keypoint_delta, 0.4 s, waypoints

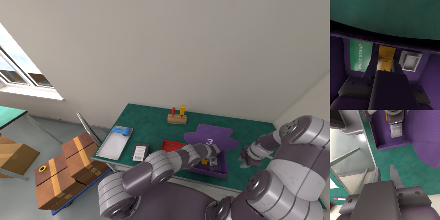R 453 675 246, 1 100 0, 21 -1 98, 30. L 310 888 355, 3 99 15, 98 0 -21, 39. Base. Head 12 44. Camera 905, 0 70 72, 100 0 0

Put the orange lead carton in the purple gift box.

R499500500501500500501499500 L500500500516500497485500503 B500500500 E500500
